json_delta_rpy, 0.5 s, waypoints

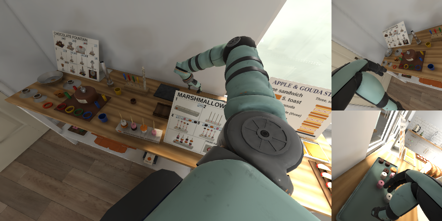R 423 -587 119, 16 -26 -95, -86 -50 -1, 45, tips 13 10 104, 18 69 105, 3 68 105. L 414 145 519, 0 0 -100, -100 0 0, 81, tips 13 10 103, 18 -89 104, 3 -90 105. Base. Head -39 47. Camera 108 -51 606, 46 -43 -78, -62 -78 6

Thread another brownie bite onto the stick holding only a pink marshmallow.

{"right": {"position": {"x": -147.2, "y": -127.1, "z": -53.6}, "rotation": {"roll": -0.3, "pitch": 0.4, "yaw": -34.9}, "thumb": {"thumb_x": 0.1, "thumb_y": 0.1, "thumb_z": 0.0}, "index": {"index_x": 0.0, "index_y": -0.1, "index_z": 0.0}, "middle": {"middle_x": 0.0, "middle_y": -0.8, "middle_z": -0.1}}, "left": {"position": {"x": -0.2, "y": -0.1, "z": 0.0}}, "base": {"forward": -0.1, "left": -0.2, "turn_left": 0.0}}
